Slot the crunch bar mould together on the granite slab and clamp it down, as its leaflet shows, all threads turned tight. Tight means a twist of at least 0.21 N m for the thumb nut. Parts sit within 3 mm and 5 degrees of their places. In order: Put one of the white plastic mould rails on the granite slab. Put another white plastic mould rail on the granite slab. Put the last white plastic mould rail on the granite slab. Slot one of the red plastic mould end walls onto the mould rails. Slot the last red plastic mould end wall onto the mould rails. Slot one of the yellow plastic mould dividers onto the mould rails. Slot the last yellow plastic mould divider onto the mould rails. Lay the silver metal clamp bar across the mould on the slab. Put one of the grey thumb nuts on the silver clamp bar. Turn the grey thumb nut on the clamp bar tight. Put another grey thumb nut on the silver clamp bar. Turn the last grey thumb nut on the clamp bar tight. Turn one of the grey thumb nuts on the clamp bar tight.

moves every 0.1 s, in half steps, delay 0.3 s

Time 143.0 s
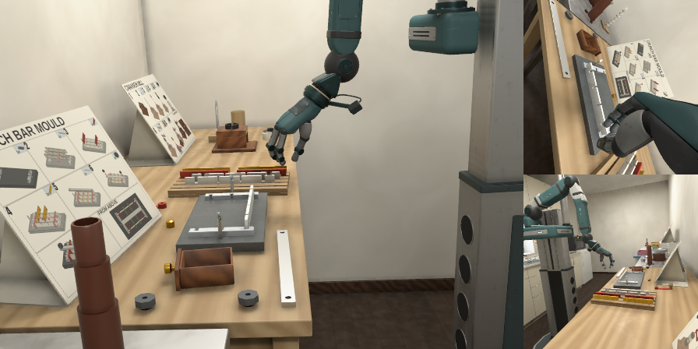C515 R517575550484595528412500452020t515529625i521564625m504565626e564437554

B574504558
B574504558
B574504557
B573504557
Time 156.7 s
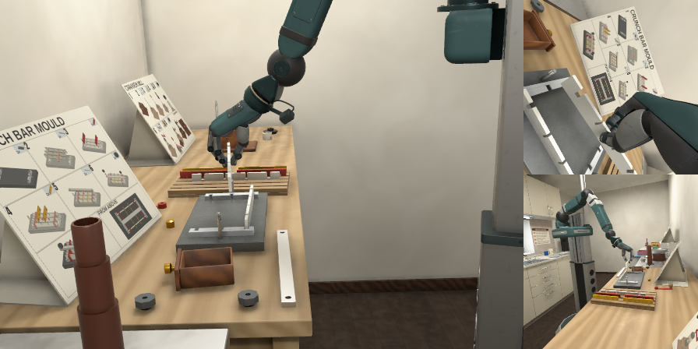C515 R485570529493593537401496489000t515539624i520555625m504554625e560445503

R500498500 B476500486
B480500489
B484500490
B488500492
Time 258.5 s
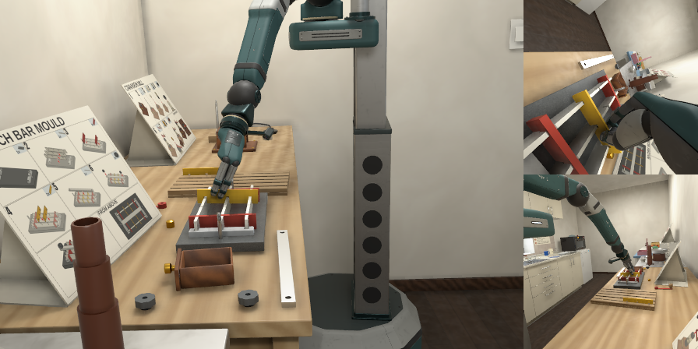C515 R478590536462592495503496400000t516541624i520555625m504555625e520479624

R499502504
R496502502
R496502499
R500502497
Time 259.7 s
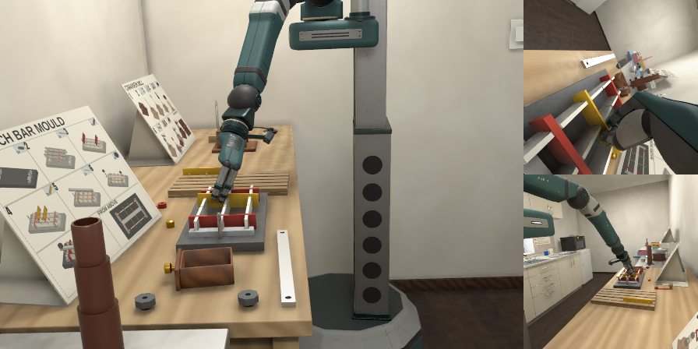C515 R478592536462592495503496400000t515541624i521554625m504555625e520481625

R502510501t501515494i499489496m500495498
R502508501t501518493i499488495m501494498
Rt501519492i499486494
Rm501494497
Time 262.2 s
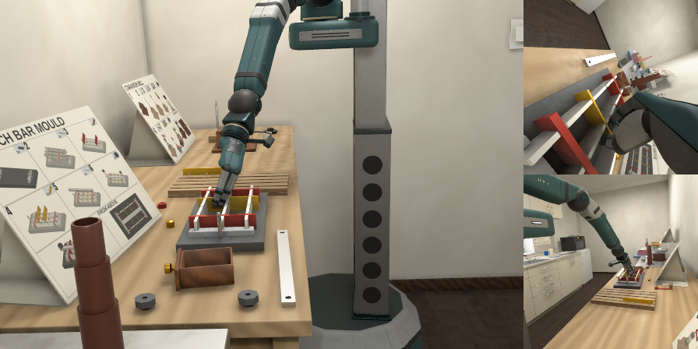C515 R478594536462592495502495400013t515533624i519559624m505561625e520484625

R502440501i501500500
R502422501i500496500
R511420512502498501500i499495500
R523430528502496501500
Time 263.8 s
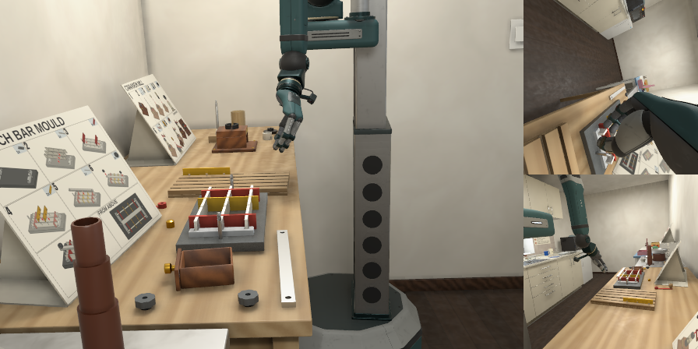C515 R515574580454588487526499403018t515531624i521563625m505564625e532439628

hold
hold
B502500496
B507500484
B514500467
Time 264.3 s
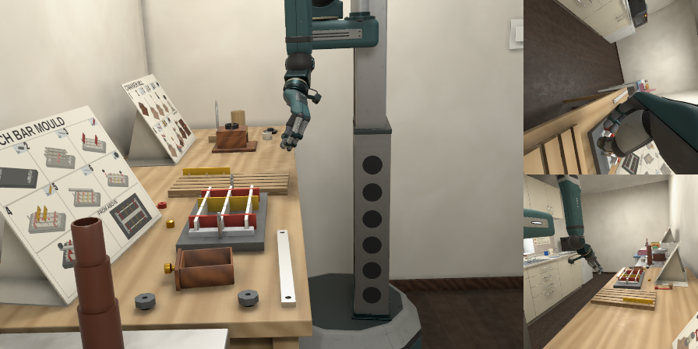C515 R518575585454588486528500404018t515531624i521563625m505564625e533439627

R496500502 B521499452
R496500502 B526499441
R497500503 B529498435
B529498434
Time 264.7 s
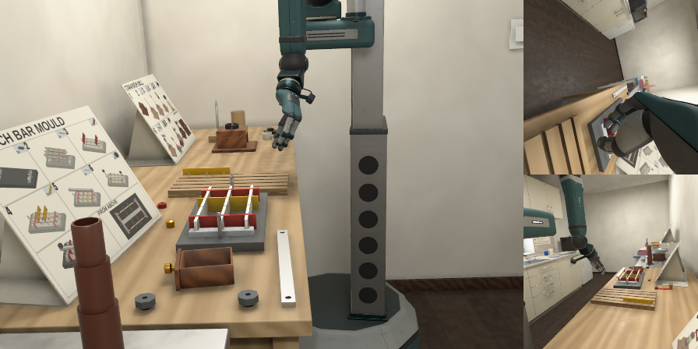C515 R510575588453588489524500403018t515531624i521563625m505564625e527439630

B527498439
B523499447
B518499460
B511499476
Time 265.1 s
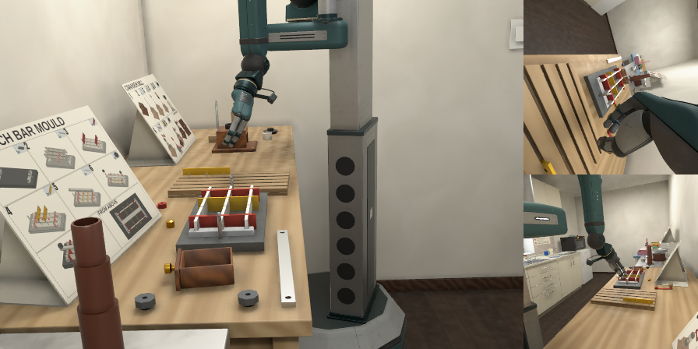C515 R477575605452588498504500400018t515531624i521563625m505564625e502439642

R503500497 B504500492
hold
hold
hold
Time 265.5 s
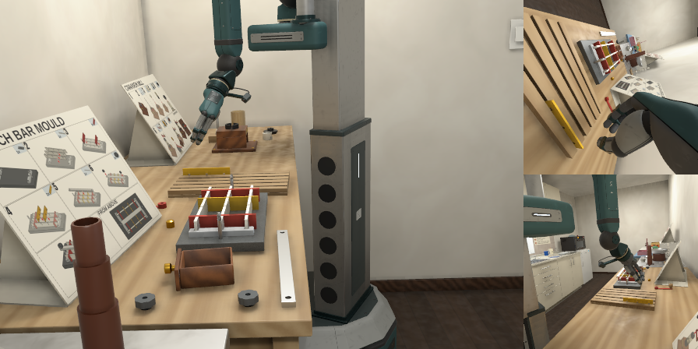C515 R458575619452588504492500400018t515531624i521563625m505564625e488439653

hold
hold
hold
R499514502
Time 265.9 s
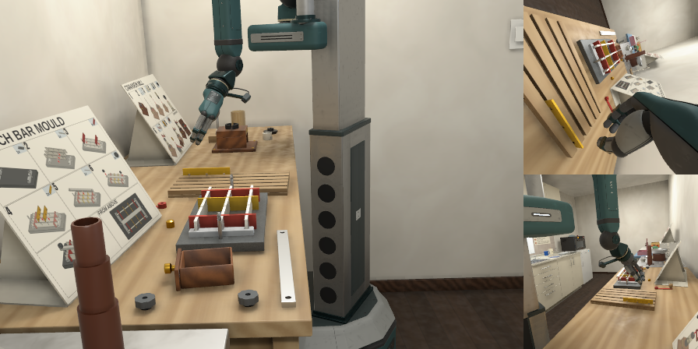C515 R458575619452588504492500400018t515531624i521563625m505564625e488439653

R496530505
R496548505
R497558503
R500550503
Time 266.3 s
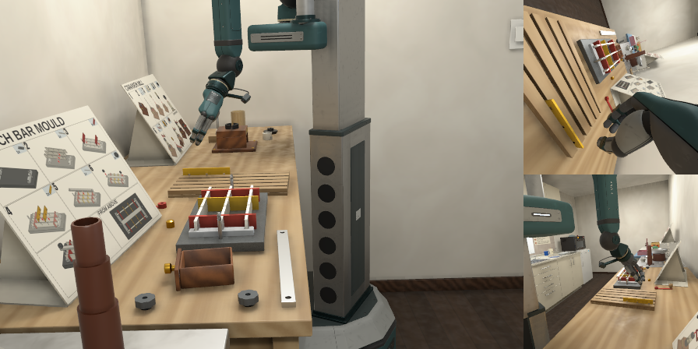C515 R458576619452588504492500400018t515531624i521563625m505564625e488440653

R502534501
R502516501
hold
hold
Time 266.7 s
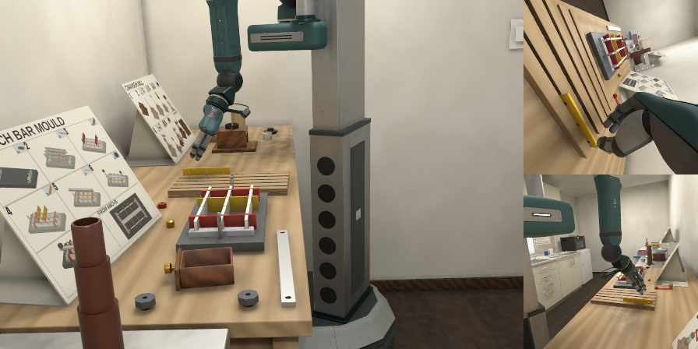C515 R457587619452588505491501400018t515531624i521563625m505564625e485451650

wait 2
R501506498
R501516498498502499500
R501526498
R501530498
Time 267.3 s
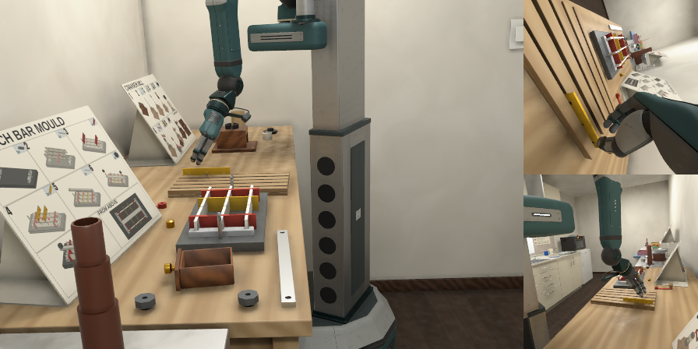C515 R458589620452588504491500400018t515531624i521563625m505564625e484453650

R500528500
R500522500
R502512501
hold
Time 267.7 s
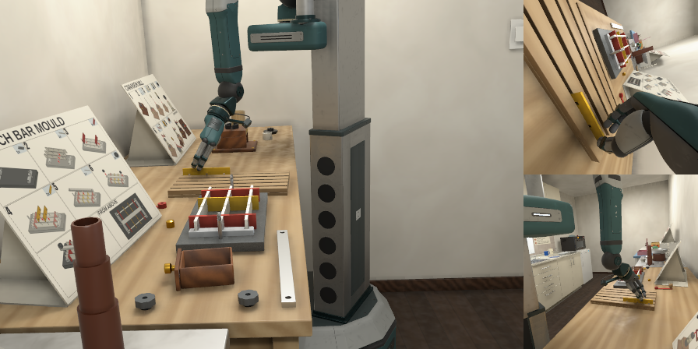C515 R458594619453588504491500400018t515531624i521563625m505564625e484458649

hold
Rt500505500i501495500m500495500
R500502500
Ri500495500m500495500
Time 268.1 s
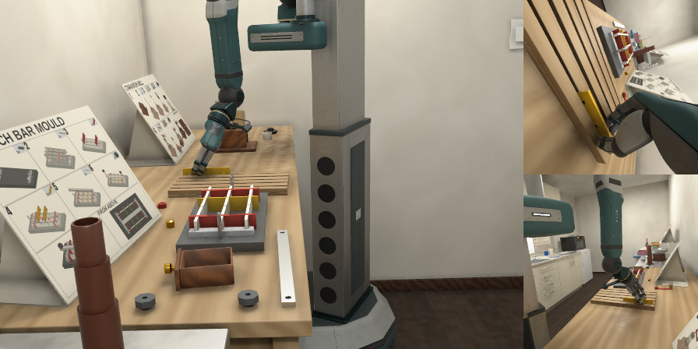C515 R458597619452588504491500400018t515531624i521563625m505564625e484461648

Rt500504500i500494500m500495500
Rt500504500i500494500m500495500
Rt500504500i500493499m500495500
Rt499505500i500492499m500495500
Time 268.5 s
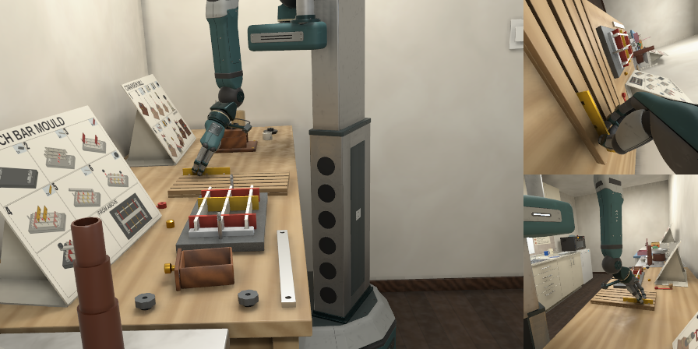C515 R458597619452588504491499400009t516535624i521560626m505558625e484461648

Rt500504498i500495498m500499499
Rt501512495i500493497m500497497
Rt502520491i499489494m500495496
Rt502520492i499488495m500494497
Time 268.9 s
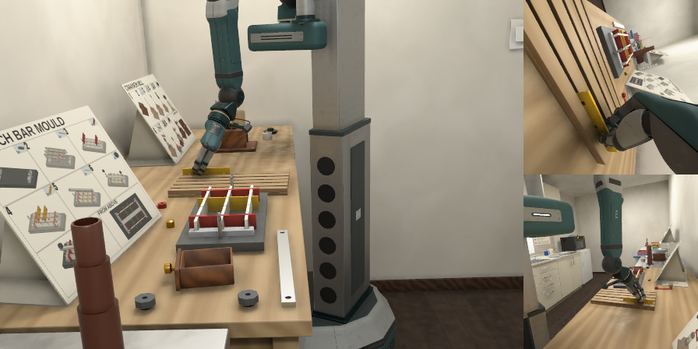C515 R458597619452588504491499400001t515538625i521554626m505554626e484461648

Rm500493497
hold
hold
R500496503
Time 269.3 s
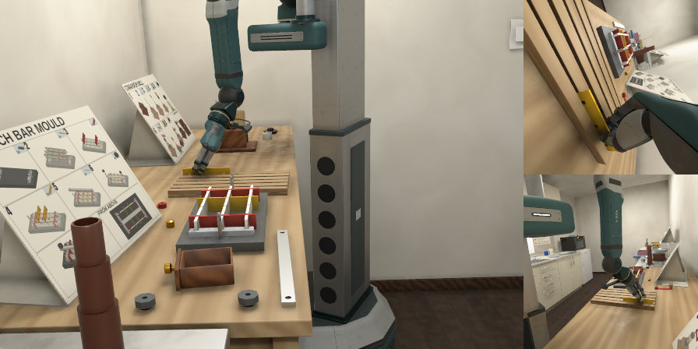C515 R458597619452588504491499400000t515540624i521553625m504554625e484461648

R500488503
R500466500t502515494i499490496m501494497
R500444500t502512496i499492497m500495498
R500422497
R498410490500498500500
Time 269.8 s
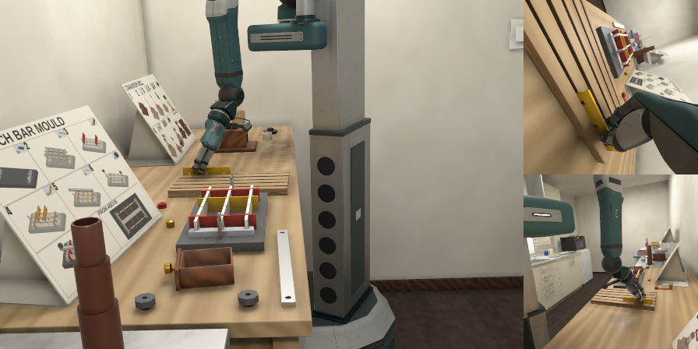C515 R458596619452588504491500400000t515540624i521553625m504554625e484460648

R493418465499496502500t502515494i500490496
R489436437499492502500t502517493i500489495m501494497
R484456409500490503500t502515494i499490496m501495497
R483468389500488503500t501512496i499492497m501496498
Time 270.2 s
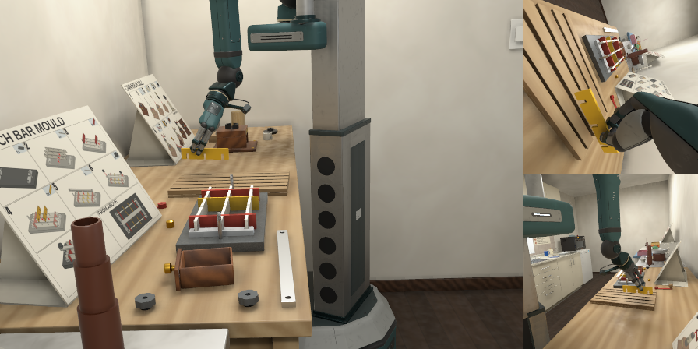C515 R458580618452588504491499400000t515540624i521554625m504554625e487444651

R482472384499488502500t501513495i499491497m500495498
R484472382497490503500t502515494i499489496
R485472381497490503500t502518493i499488495m500494497
R485474381497490503500t502519492m501493496
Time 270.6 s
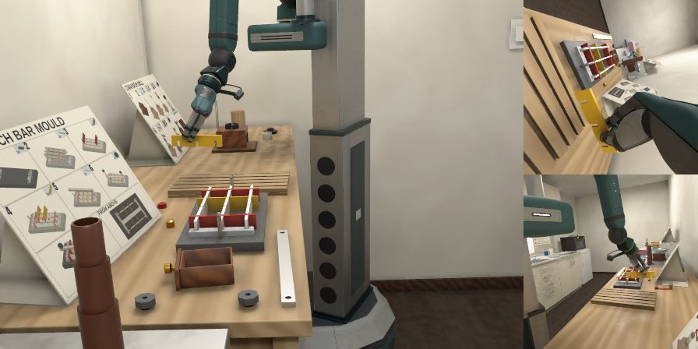C515 R454569599451587500499499400000t516540624i521554625m504554625e492438651

R485474383497492503500
R487474390497492503500
R492480416497494503500
R495488445
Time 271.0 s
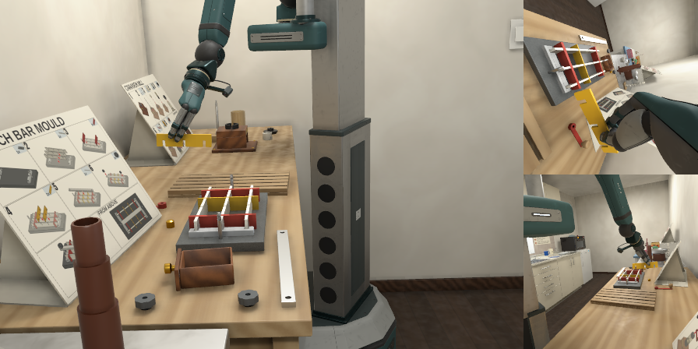C515 R450563573449586495506498400000t516540624i521553625m504554625e495443646

R500494473
R502498491t501512496i499492497m500496498
R501498498499500502500
hold
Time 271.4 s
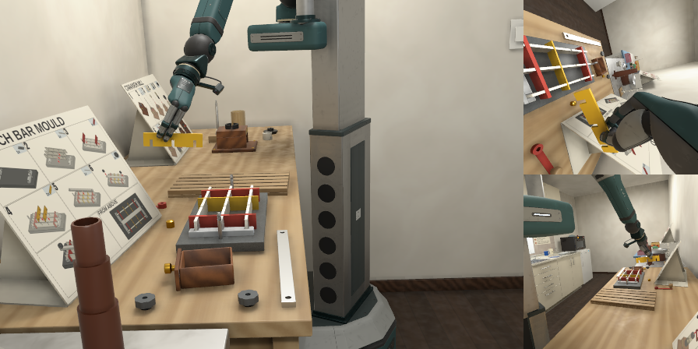C515 R447559554448585492511498401000t516540624i522553625m505554625e497451642

Rt501513495
hold
hold
B497500497
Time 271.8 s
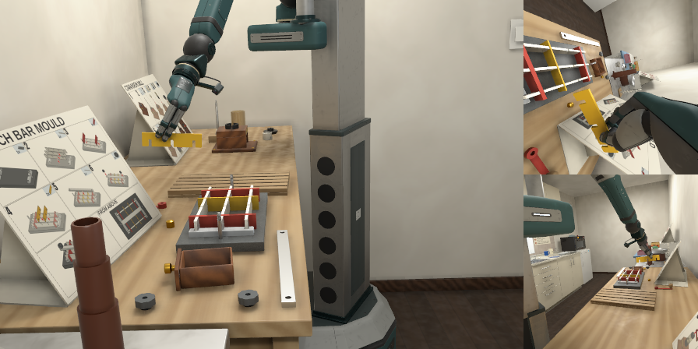C515 R447559553448585492511497401000t516540624i521553626m505554625e497452642

R502500501500500500500 B489500490
B478500479
R503498500 B466501469
B455502459
R500500500 B447502453
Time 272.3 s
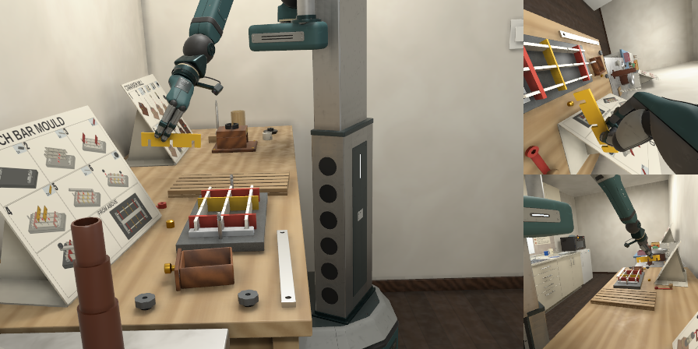C515 R446559554448585492509497400000t516540624i521554626m505554625e498452642

R500500500 B442503448
R500500500 B438503444
B436503442
B437503443
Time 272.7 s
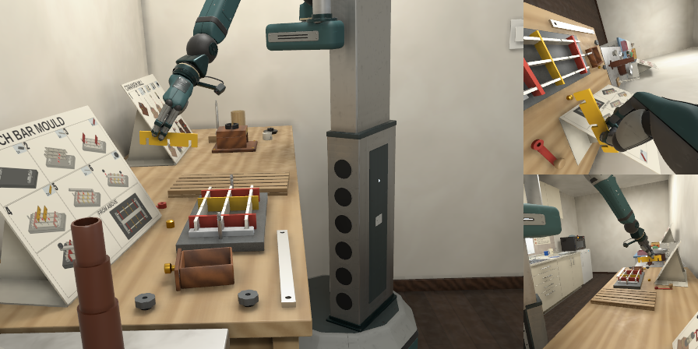C515 R444559557447585499496497400000t516540624i521554626m505554625e506451638

B440503445
B446503451
B454502458
B463502468
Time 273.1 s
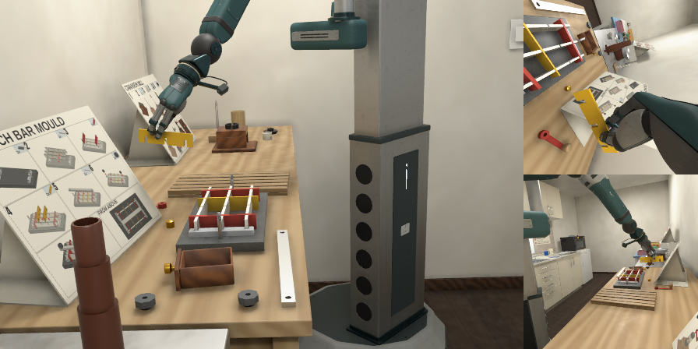C515 R442559561448585509478497402000t516540624i521554626m505554625e517451630

B474501477
R499500502 B485501488
R500500500 B496500500
B505501513
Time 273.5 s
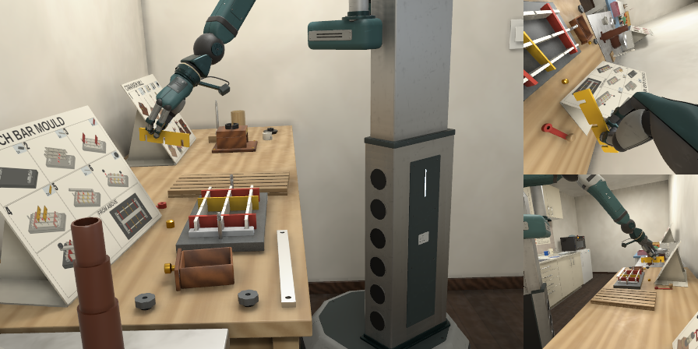C515 R441559565449585515467497406000t516540624i521554626m505554625e524451623

B511501529
R501498498 B515501542
B518501553
R501500498 B520502562
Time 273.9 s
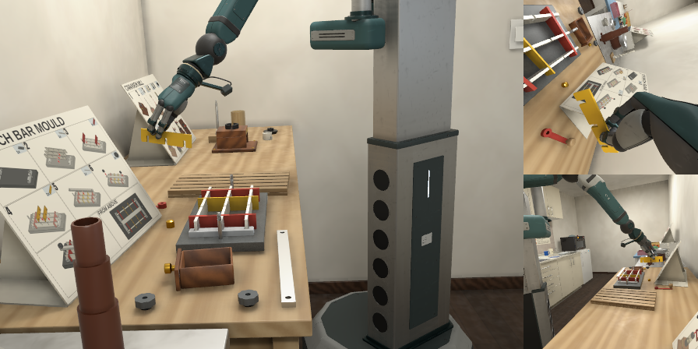C515 R443559561449585514468497405000t516540624i521554626m505554625e526452621

B522502566
R503500500 B522502564
B520501559
B517501552
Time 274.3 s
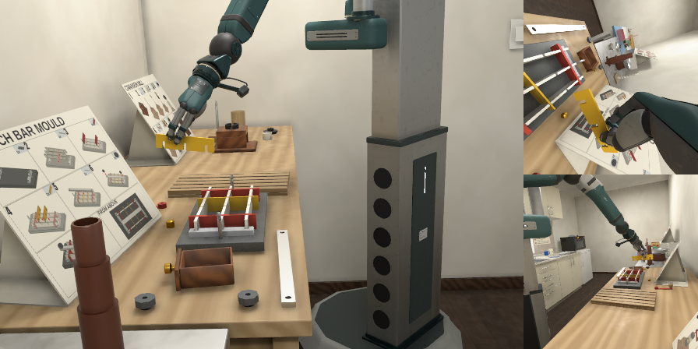C515 R458559540448585505486497401000t516540624i521554626m505554625e528452615

B514501542
R500500500 B509501529
B504501513
R499498502t502513495
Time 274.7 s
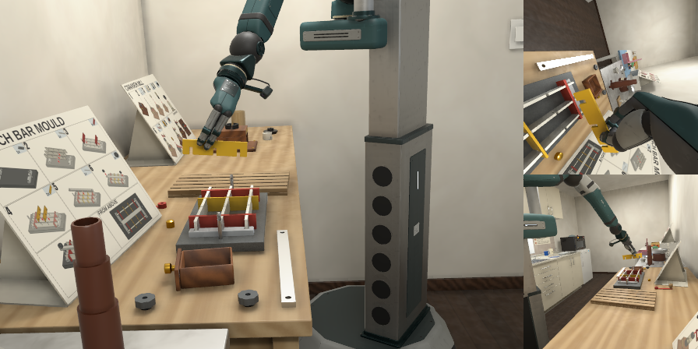C515 R475559524448585495503497400000t516540624i521554626m505554625e532452609

hold
hold
hold
hold
